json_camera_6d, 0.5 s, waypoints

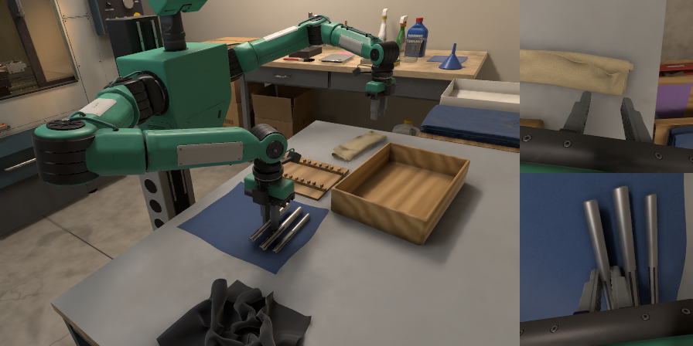R 26 120 820, 6 88 47, 82 23 -53, 13. L 420 -208 1198, 6 88 47, 75 -35 55, 40. Base. Camera 514, -6 -88 -48
{"right": {"position": [0.026, 0.120, 0.820], "rotation": [0.574, -0.415, 0.705, 0.817, 0.231, -0.529], "gripper": 0.013}, "left": {"position": [0.420, -0.208, 1.198], "rotation": [-0.653, -0.321, 0.686, 0.755, -0.351, 0.554], "gripper": 0.040}, "base": [0.000, 0.000, 0.000]}

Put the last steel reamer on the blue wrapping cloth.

{"right": {"position": [0.027, 0.119, 0.821], "rotation": [0.574, -0.416, 0.705, 0.817, 0.231, -0.529], "gripper": 0.000}, "left": {"position": [0.419, -0.208, 1.199], "rotation": [-0.653, -0.320, 0.687, 0.755, -0.350, 0.555], "gripper": 0.040}, "base": [0.000, 0.000, 0.000]}
